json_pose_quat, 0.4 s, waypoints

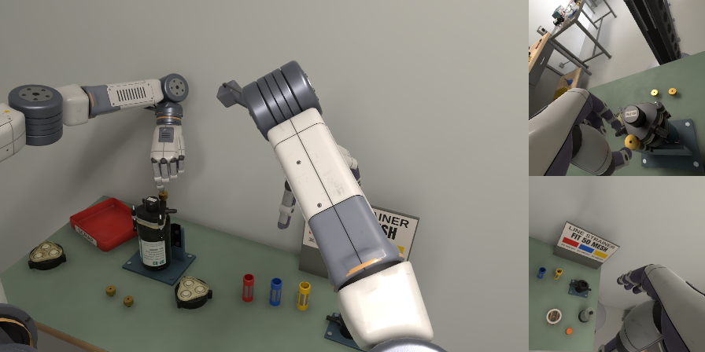R 513 -216 474, 0 0 -100, 100 0 0, 96, tips 15 -12 123, 21 106 124, 4 106 125, -13 107 122, -28 104 102. L 620 284 238, 0 0 -100, 70 72 0, 16, tips 14 -25 124, 15 -68 126, 7 -44 74, -10 -40 66, -22 -39 60. Camera 13 -544 875, 66 55 -52, 67 -74 6
{"right": {"position": [0.513, -0.216, 0.474], "rotation": [0.001, 0.707, 0.707, 0.000], "gripper": 0.096, "thumb": [0.015, -0.012, 0.123], "index": [0.021, 0.106, 0.124], "middle": [0.004, 0.106, 0.125], "ring": [-0.013, 0.107, 0.122], "little": [-0.028, 0.104, 0.102]}, "left": {"position": [0.620, 0.284, 0.238], "rotation": [0.000, -0.376, -0.927, 0.001], "gripper": 0.016, "thumb": [0.014, -0.025, 0.124], "index": [0.015, -0.068, 0.126], "middle": [0.007, -0.044, 0.074], "ring": [-0.010, -0.040, 0.066], "little": [-0.022, -0.039, 0.060]}}

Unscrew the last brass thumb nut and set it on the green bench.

{"left": {"position": [0.619, 0.284, 0.208], "rotation": [0.001, -0.375, -0.927, -0.001], "thumb": [0.014, -0.026, 0.124], "middle": [0.006, -0.044, 0.074], "little": [-0.021, -0.039, 0.060]}}
